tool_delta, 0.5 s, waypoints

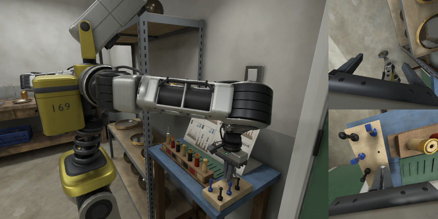R 246 435 553, 0 100 0, -51 0 86, 6. L -454 338 1020, 0 100 0, 100 0 -8, 110. Base. Camera 482, 0 28 96, 100 2 0

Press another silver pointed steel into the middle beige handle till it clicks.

R507534441500500500494 L500500500 B500500500
